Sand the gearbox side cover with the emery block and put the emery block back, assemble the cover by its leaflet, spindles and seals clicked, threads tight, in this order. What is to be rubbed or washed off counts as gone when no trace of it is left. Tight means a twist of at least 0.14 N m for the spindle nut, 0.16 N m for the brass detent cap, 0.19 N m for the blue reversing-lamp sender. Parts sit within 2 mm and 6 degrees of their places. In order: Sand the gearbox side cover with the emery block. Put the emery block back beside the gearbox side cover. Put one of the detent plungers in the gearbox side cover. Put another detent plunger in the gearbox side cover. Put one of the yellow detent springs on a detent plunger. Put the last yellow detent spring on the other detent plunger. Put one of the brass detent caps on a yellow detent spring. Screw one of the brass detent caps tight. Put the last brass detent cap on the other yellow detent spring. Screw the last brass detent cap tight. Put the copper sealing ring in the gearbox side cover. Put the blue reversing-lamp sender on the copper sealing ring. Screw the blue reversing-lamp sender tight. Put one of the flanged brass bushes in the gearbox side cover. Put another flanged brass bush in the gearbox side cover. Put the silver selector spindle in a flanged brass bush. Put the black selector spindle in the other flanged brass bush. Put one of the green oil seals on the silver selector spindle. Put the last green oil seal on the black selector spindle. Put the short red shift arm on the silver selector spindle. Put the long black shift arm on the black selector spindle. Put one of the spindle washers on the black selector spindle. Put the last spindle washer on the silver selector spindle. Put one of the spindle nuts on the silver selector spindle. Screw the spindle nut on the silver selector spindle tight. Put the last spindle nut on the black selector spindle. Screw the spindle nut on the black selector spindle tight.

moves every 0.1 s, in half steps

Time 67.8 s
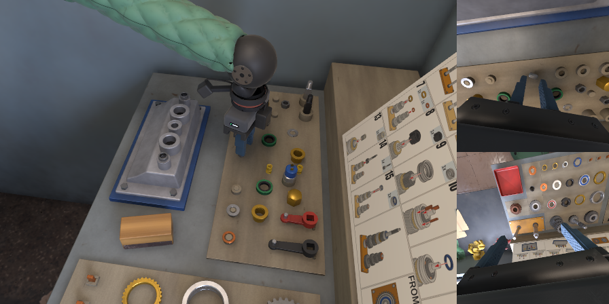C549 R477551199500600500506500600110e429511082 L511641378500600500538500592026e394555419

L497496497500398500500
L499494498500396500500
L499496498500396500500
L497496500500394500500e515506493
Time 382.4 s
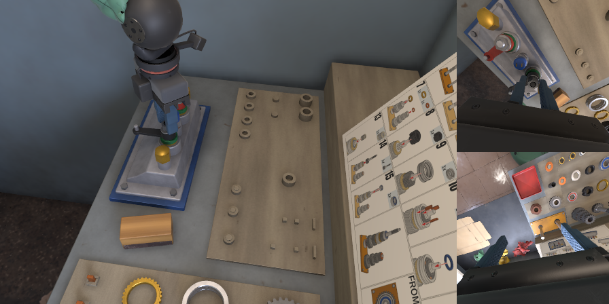C549 R467551168500600500526500597110e397512064 L473618371500600500563500423027e371500415

L497496500500396500500
L499496498500398500500e516496497
L499496498500398500500
L497496500500394500500
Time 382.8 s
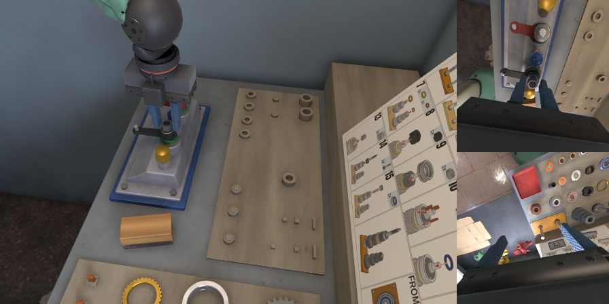C549 R466551168500600500526500597110e397512064 L473618371500600500598500480027e373497414

L497496500500396500500
L496496498500398500500
L496496498500394500500
L499496498500396500500
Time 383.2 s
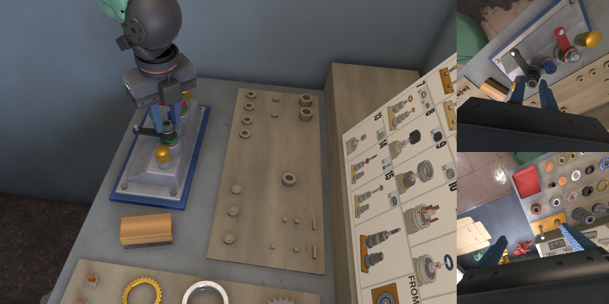C549 R466551168500600500526500597110e397512064 L473618371500600500577500564027e374495412

L499496498500398500500
L499496498500396500500
L497496500500396500500
L497498500500396500500e520494493
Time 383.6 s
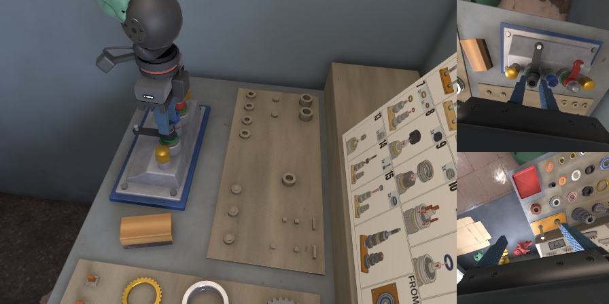C549 R467551168500600500526500597110e397512064 L473618371500600500511500599027e375492411

L496496498500394500500
L496496498500396500500
L499496498500398500500
L497496500500396500500
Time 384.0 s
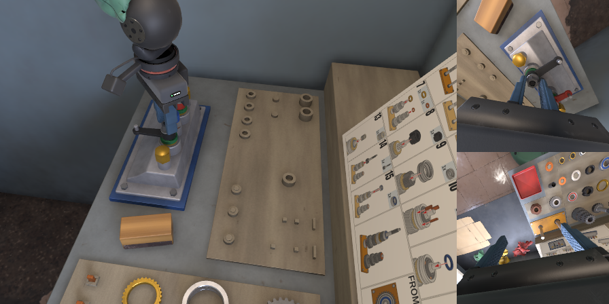C549 R466551168500600500526500597110e397512064 L473618371500600500438500578027e377488409

L497496500502394499500e525484487
L497496500502394499500
L497496497500398500500
L496496498500394500500e527484485
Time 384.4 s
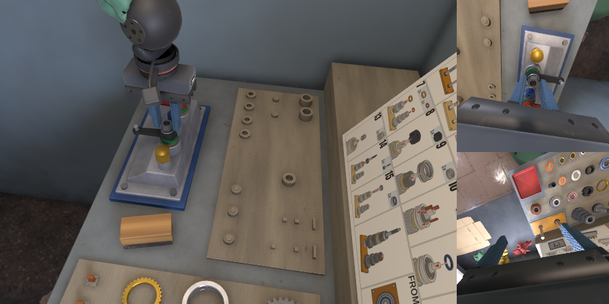C549 R467551168500600500526500597110e397512064 L473618371500600500401500511027e381482405

L497496500500402500500
L499496498499438498500
hold
hold
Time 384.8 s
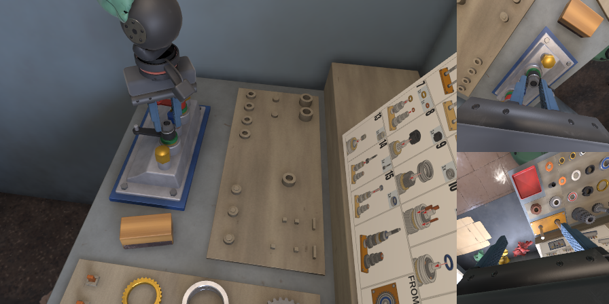C549 R467551168500600500526500597110e397511064 L473618371500600500407500464027e383479403

hold
L497496500500500500473
hold
hold
L497496497
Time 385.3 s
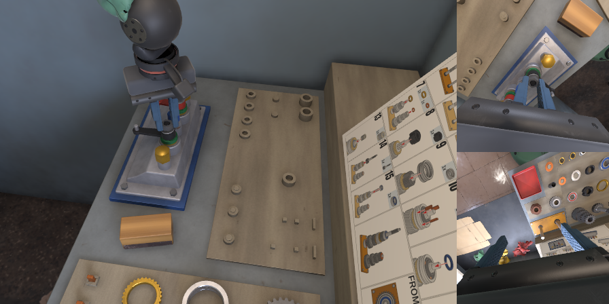C549 R466551168500600500526500597110e397511064 L473618372500600500407500465018e383479403

hold
hold
L499498498502508499500
L499500498502524499500
L499500498500550500500
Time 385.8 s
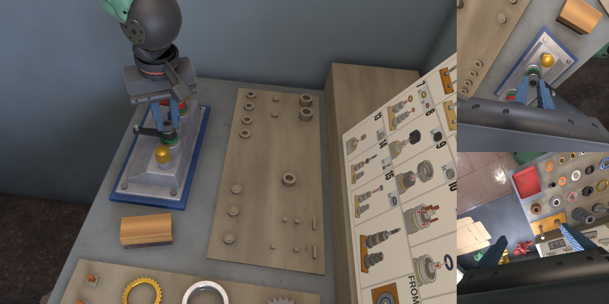C549 R466551168500600500526500597110e397511064 L473618371500600501404500472018e383479403

L497500500500578500500
L497500500499596498500
L497500500500604500500e495536519
L496500498500606500500
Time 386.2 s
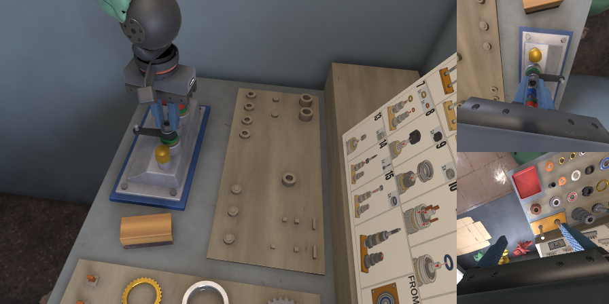C549 R466551169500600500526500597110e397511064 L473618371500600500407500538018e379484407

L497500497500606500500
L496500498501604502500
L496500498501606502500
L496500498500604500500
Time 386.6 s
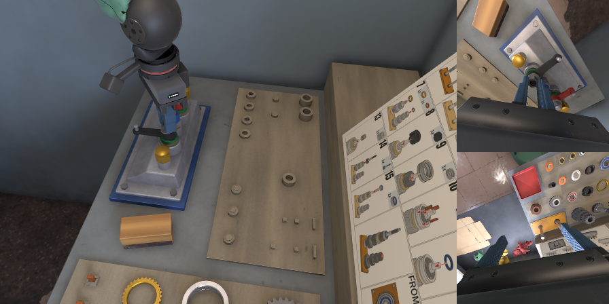C549 R467551168500600500526500597110e397512064 L473618371501600500462500592018e376490410

L496500501500604500500e505528512
L496500501501606502500
L496500501501606502500
L496500501503606500500
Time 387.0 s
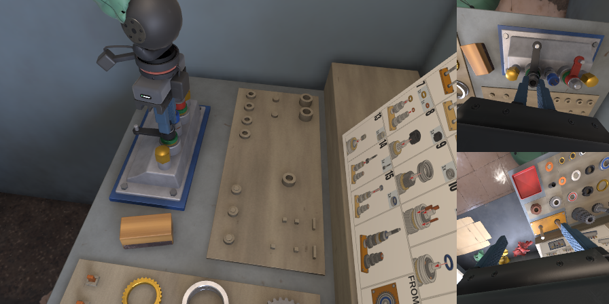C549 R466551168500600500526500597110e397511064 L473619371500600499528501596018e375493412

L496500501503606500500
L496500501503604500500
L496500501501604502500
L497500503500604500500
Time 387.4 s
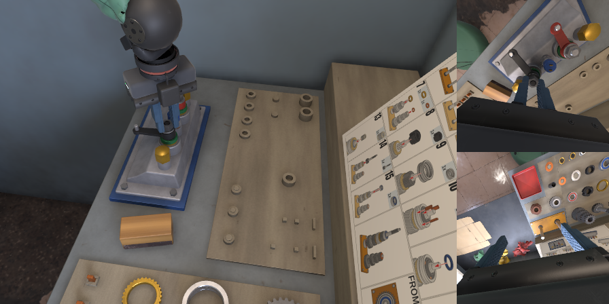C549 R466551168500600500526500597110e397511064 L473619371500600499592501539018e373496413

L497498503502604499500
L497498503502606499500
L497498503503604500500
L498498501503604500500
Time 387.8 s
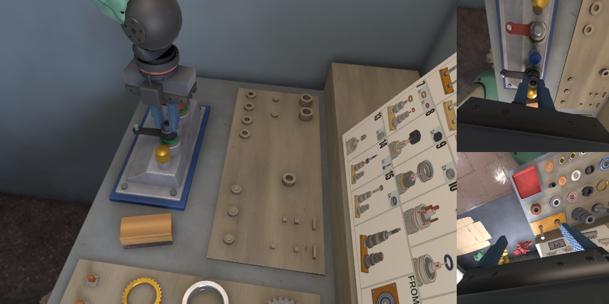C549 R466551168500600500526500597110e397511064 L473619371500600499593500463018e372499414

L498498501502604499500
L498498501502608499500
L498498501502606499500
L498498501502606499500
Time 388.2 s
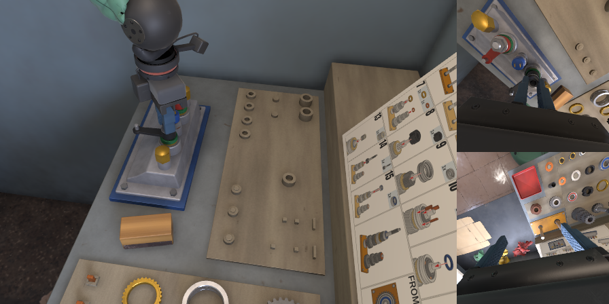C549 R466551168500600500526500597110e397511064 L472619371499600499540500408018e371501415

L498498501502606499500
L498498501502582499500
L498498501502540499500
hold
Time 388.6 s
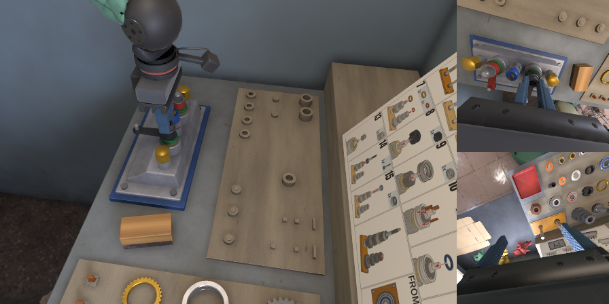C549 R466551168500600500526500597110e397511064 L472619371499600500484499401018e371502416

hold
L500498500502500499510
L500498500502500499509
hold
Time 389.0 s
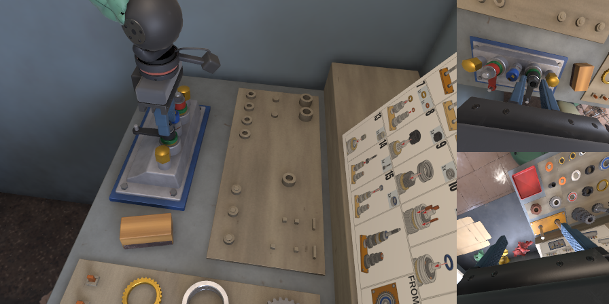C549 R466551168500600500526500597110e397511064 L473619371499600500484500401028e371502416

hold
L497496500502498499500
L497494500500484500500
L496494498500466500500
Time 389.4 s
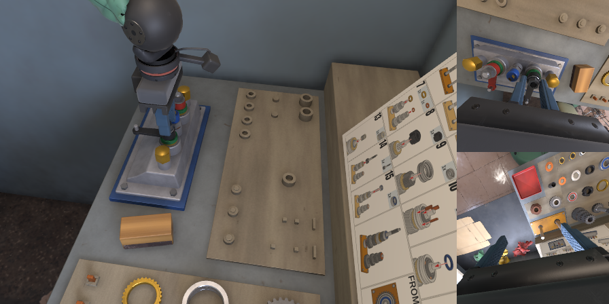C549 R467551168500600500526500597110e397511064 L473619371500600500486500401027e371502416

L497496500500436500500
L497496500500410500500
L497496500500400500500
L497496497500396500500
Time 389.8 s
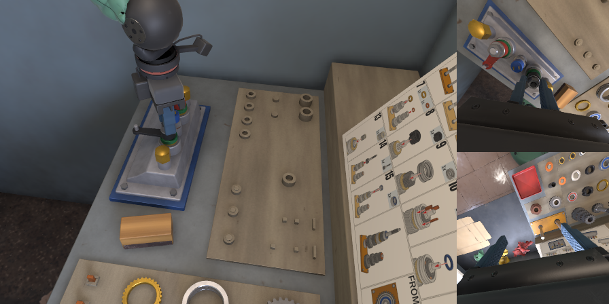C549 R467551168500600500526500597110e397511064 L473619372499600500539500408027e371501415

L497496497500396500500
L497496500500396500500
L497498500500396500500
L497498500500396500500e517498496
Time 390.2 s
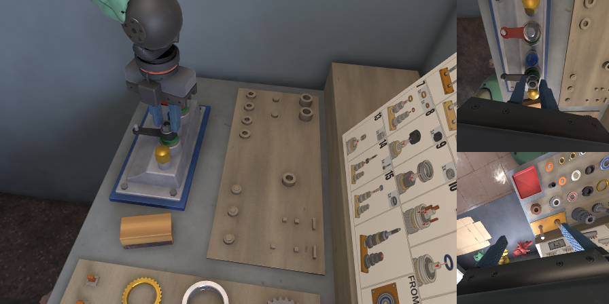C549 R466551168500600500526500597110e397511064 L473619371500600499592500461027e372499414

L499496498501396502500
L499494498500396500500
L496496498502396499500
L496496498500396500500
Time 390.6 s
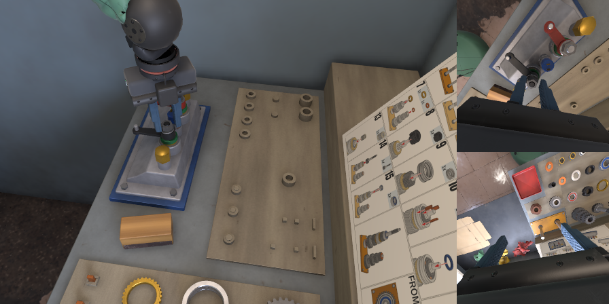C549 R467551168500600500526500597110e397511064 L473619371500600500588500547027e373495413

L496496498500396500500
L499498498500396500500
L499496498500398500500
L497496500500398500500e518494493
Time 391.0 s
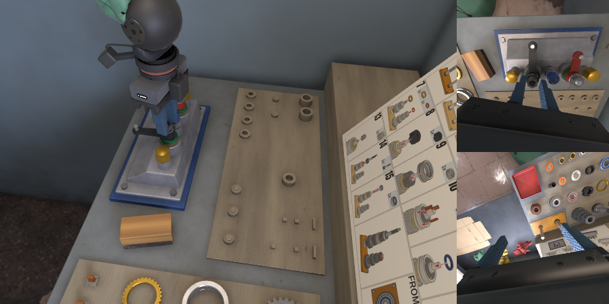C549 R466551168500600500526500597110e397511064 L473619371500600500529500596027e375493412

L497496500500396500500
L499496498500396500500
L499496498500396500500
L497496500500396500500
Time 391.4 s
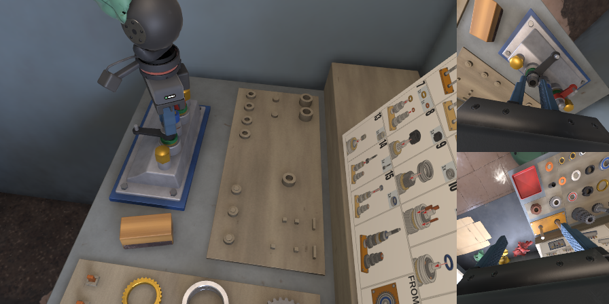C549 R466551168500600500526500597110e397512064 L473619371500600500453500588027e377489409

L496496498500398500500e521486490
L496496498502398499500
L497496500502394499500
L499496498499396498500
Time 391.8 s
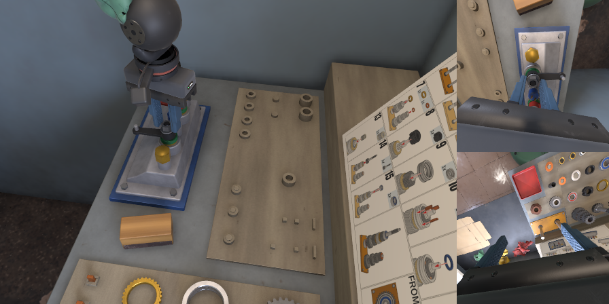C549 R467551168500600500526500597110e397512064 L473619371500600501408500539027e380484406

L497496500499396498500e525486487
L497496500500404500500
L497496497500442500500
L497496497500478500500
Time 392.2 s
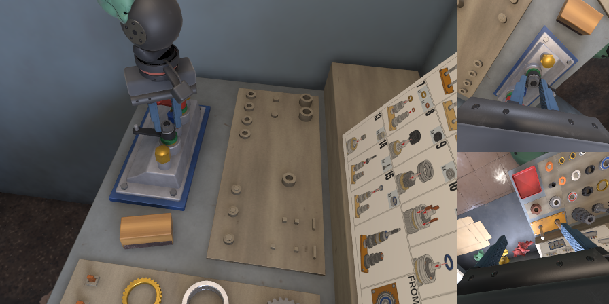C549 R467551168500600500526500597110e397511064 L473619371500600500406500466027e383479403

L497496500
hold
L497496500500502500473
hold
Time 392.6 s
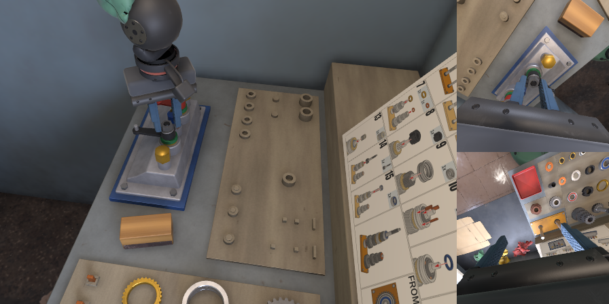C549 R466551168500600500526500597110e397511064 L473619371500600500407500464027e383479403

hold
hold
L499496498502502499500
L499498498502514499500
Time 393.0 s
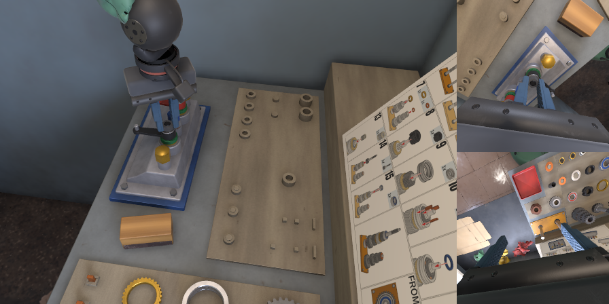C549 R467551168500600500526500597110e397511064 L473619371500600500406500465018e383479403

L497500500500534500500
L497502500499564498500
L497502500499592498500
L497500500500604500500e497534518
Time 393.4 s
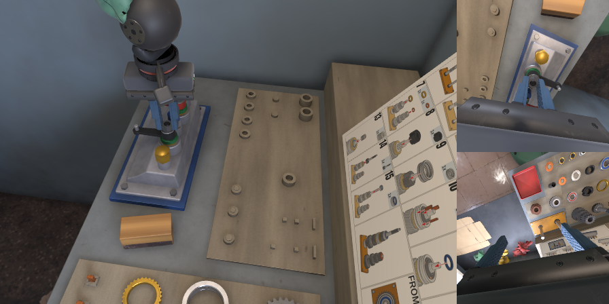C549 R466551168500600500526500597110e397511064 L473619371500600500400501509018e380483406

L497500500500606500500
L497500497500604500500
L496500498503606500500
L496500498502606499500
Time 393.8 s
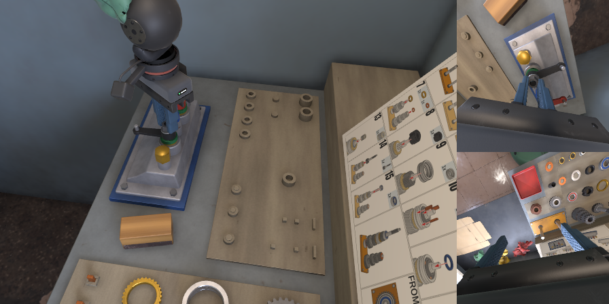C549 R467551168500600500526500597110e397512064 L473619371500600500436500577018e378488409

L497500500500604500500
L497500500501606502500
L496500501501608502500
L496500501502606499500e505524509
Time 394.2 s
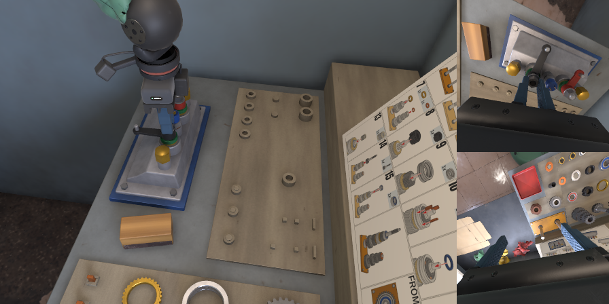C549 R466551168500600500526500597110e397511064 L473619371500600499509501600018e375492411

L496500501502606499500
L496500501503604500500
L496500501503606500500
L496500501503606500500
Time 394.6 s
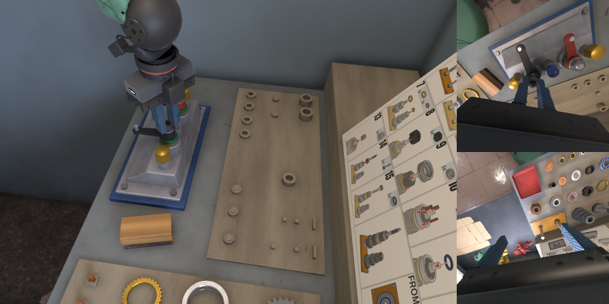C549 R466551168500600500526500597110e397511064 L473619371500600499577501564018e374495413

L496500501503606500500
L497500503503608500500
L497500503503606500500
L497500503502606499500
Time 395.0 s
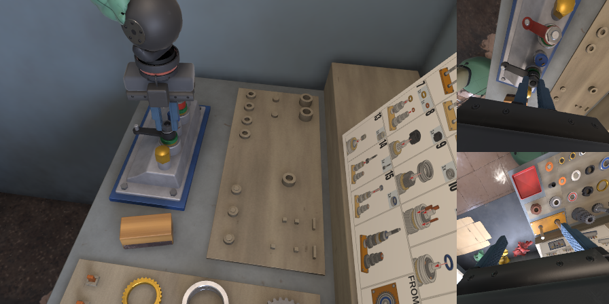C549 R466551168500600500526500597110e397511064 L473619371500600499600500491018e373498414

L498500501502606499500
L498500501503604500500
L498498501503604500500
L498498501502606499500
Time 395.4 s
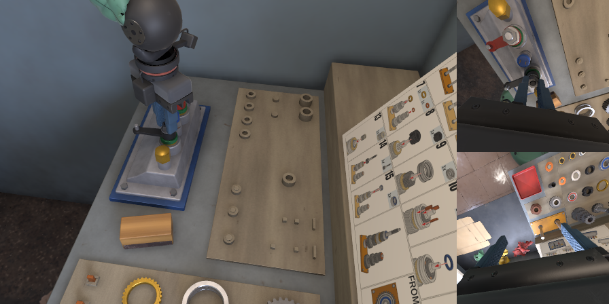C549 R466551168500600500526500597110e397511064 L473619371500600500564500423018e372500415

L498498501502606499500
L498498501502606499500
L498498501502598499500
L498498501503560500500
